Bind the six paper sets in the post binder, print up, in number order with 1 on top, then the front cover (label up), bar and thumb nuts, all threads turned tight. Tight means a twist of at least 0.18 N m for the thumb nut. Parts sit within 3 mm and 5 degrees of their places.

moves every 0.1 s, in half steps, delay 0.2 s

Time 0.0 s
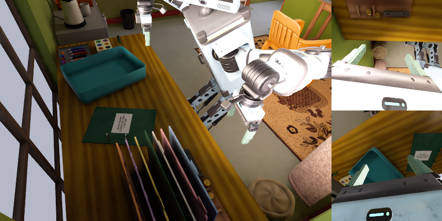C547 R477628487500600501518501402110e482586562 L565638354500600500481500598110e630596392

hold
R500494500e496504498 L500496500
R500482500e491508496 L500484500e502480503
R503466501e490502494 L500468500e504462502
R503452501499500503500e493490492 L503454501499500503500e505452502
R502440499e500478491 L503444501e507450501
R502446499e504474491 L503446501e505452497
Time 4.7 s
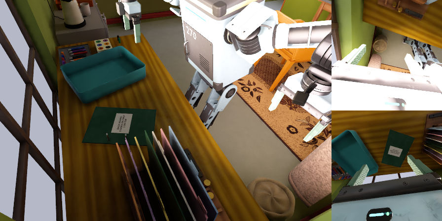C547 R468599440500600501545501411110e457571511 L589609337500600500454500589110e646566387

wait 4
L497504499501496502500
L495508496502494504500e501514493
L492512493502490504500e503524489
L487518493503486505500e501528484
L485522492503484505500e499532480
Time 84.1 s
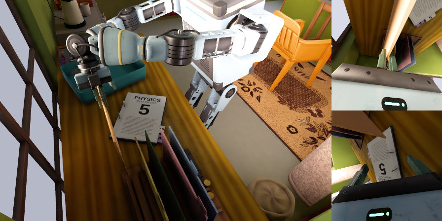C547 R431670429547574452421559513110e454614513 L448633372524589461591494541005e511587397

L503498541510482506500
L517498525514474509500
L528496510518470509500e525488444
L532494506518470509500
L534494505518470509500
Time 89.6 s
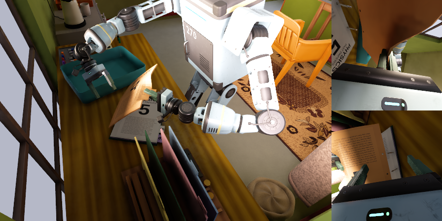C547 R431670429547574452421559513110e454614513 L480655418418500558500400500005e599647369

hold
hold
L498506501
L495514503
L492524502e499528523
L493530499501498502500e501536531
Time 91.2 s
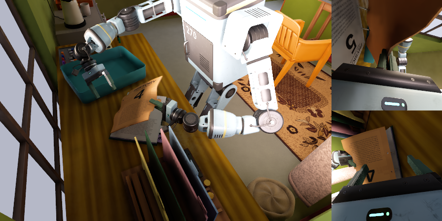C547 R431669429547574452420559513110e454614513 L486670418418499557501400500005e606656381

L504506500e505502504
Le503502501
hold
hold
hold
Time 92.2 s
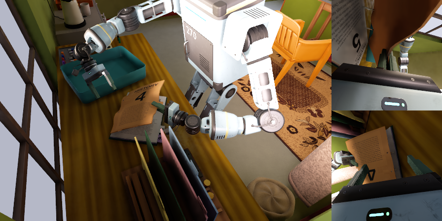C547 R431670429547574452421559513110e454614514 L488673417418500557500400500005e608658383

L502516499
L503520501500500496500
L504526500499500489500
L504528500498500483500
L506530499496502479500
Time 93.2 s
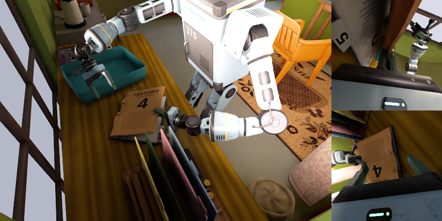C547 R431670429547574452420559513110e454614514 L490686417421523557475403504005e607651375

L505526502498502474500
L505516502497502481500
L503508501499502489500
L503502501
hold
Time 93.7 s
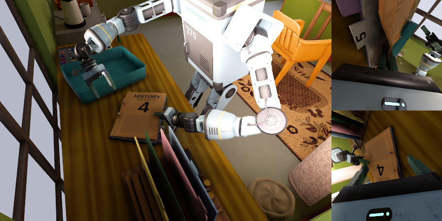C547 R431670429547574452421559513110e454614514 L491693417428543555453412507005e597638363

L502500504500502500500
L501500502
hold
hold
hold
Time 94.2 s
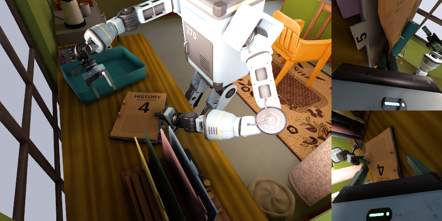C547 R431670429547574452421559513110e454614514 L491693416429543555452413507005e596637362

L501500502500502500510
L501500502500502500509
hold
hold
hold
L500498500
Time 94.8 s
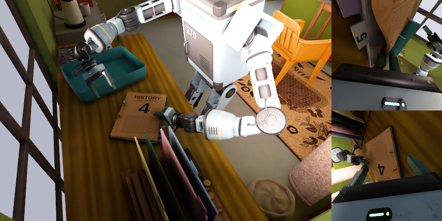C547 R431670429547574452421559513110e454614514 L492693417429543556452413507014e596637362

L506498499
L514496497
L525492496
L536482495
L542472494
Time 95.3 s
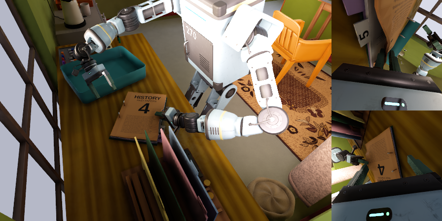C547 R431670429547574452421559513110e454614514 L494693416430543556452413507014e597636362

L541460492497504499500
L536452488495510498500
L531448486490516498500e515438481
L526450484487522500500e510444484
L519458481484528499500e503458489
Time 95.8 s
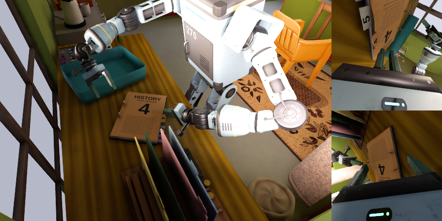C547 R431670429547574452421559513110e454614514 L504683414433546558452413512014e606626359

L518464479482532496503
L517466476480532497500
L519468476480532497500
L519466476481532499500
L517464476479532499500
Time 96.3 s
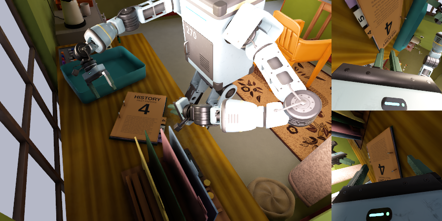C547 R431670429547574452421559513110e454614513 L510672408450557565457418539017e607614356

L517466476480532497500
L518466475480532497500
L518468475480532497500
L518466475480532497500
L518466475480532497500
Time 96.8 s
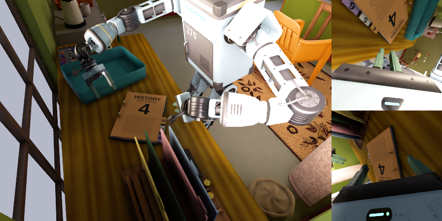C547 R431670429547574452421559513110e454614513 L515663401471570565471429564017e606610355

L517466473481530499503
L517466473481530499500
L517466473480532497500
L518466470480532497500
L518466470480532497500
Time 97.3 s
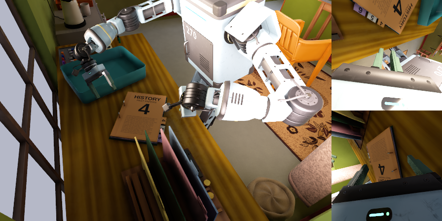C547 R431670429547574452420559513110e454614513 L520653394491582557491443581020e602609354

L517466471478532498500
L517466471478532498500
L517464471480532497500
L516464469480532497500
L516464469480530497500
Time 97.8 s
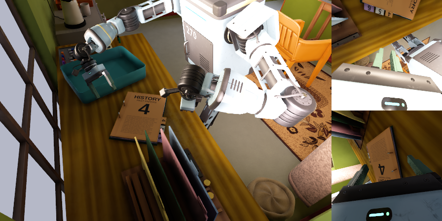C547 R431670429547574452421559513110e454614513 L525643386508591540515459590020e595609353

L515466468480530497500
L514468466480532497500e485478497
L511474460480532497500e491462496
L506480454480532497500e495450496
L498492445482532496500e492454497
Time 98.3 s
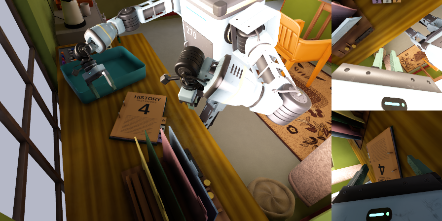C547 R431669429547574452420559513110e454614513 L529634377519596518541475588020e590606352

L493502434482532496500e493462499
L488510430481532494500e493472499
L487512428481532494500e488480499
L485514427481532494500e488492499
L484514425482534496500
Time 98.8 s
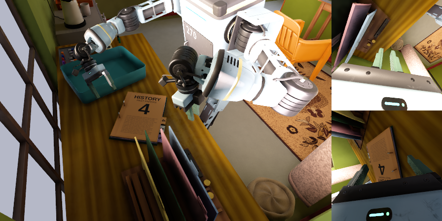C547 R431670429547574452420559513110e454614514 L527633360526596495565486575020e588595351

L484512425482534496500
L485514427481532494500
L485514431482530496500
L484512439485528497500
L488508452487522498500
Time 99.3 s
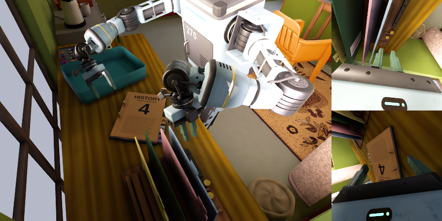C547 R431670429547574452420559513110e454614514 L524637340527592472584492554020e585594351

L492506468492514497500
L495502482495508498500
hold
hold
hold
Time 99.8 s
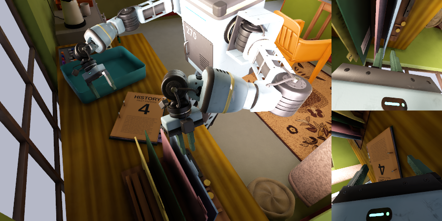C547 R431670429547574452421559513110e454614514 L521639330524589461591494541020e585595351

hold
L500502500
hold
L500500500
hold
L500504500
L497514499
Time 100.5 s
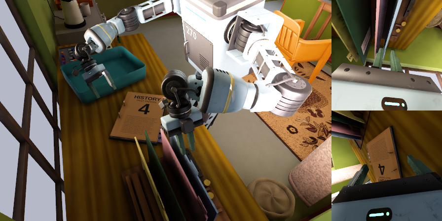C547 R431670429547574452421559513110e454614514 L521639331524589461591494541020e585595351

L497528499
L498540501
L500546500501500502497
L502546499
L503536501
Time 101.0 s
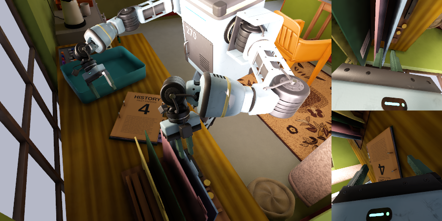C547 R431670429547574452421559513110e454614514 L521644330524589461591494541020e584597351

L501524502
L500512500
L500504500
hold
L500500500500500500483
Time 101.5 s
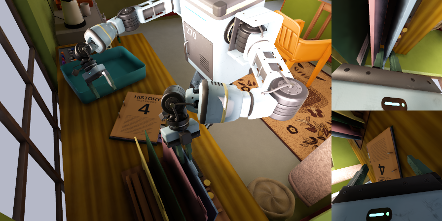C547 R431670429547574452421559513110e454614514 L521653330523589461591494541017e585599351

hold
hold
hold
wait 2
L498490501
L498480501
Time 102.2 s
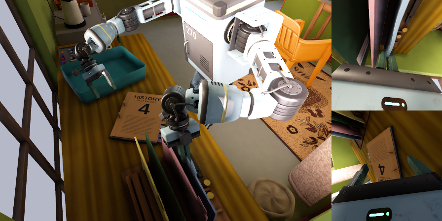C547 R431670429547574452421559513110e454614514 L521653330523589461591494541005e585599351

L497466499e500482500
L499452498
L496436500
L496430505502498499500
L493430513507494501500
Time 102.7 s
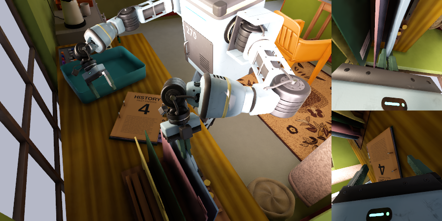C547 R431669429547574452420559513110e454614514 L521645330523589461591494541005e585596351

L492440520512488501500
L492456531516482501500e479476502
L490472541521480501500e479472502
L488490547525476500500e481480503
L488504551526474502500e483490502
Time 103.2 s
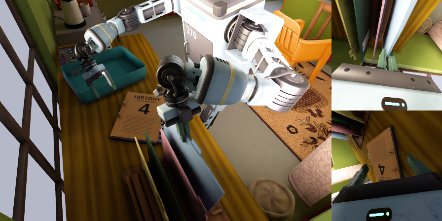C547 R431670429547574452421559513110e454614513 L518628336525593473586491550005e581591351

L489506553526474502500e488492502
L491510552526474502500
L488506551526474502500
L487508552526476502500
L487508552526476502500
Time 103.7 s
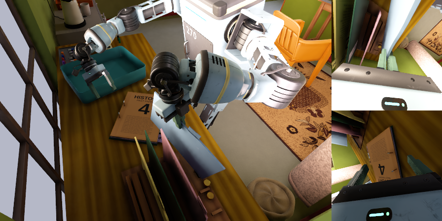C547 R431670429547574452421559513110e454614513 L515629350525597503573478565005e577588352

L487506552526474502500
L488506551528474501500
L488506551528474501500
L486504550526474502500
L486504550526476502500
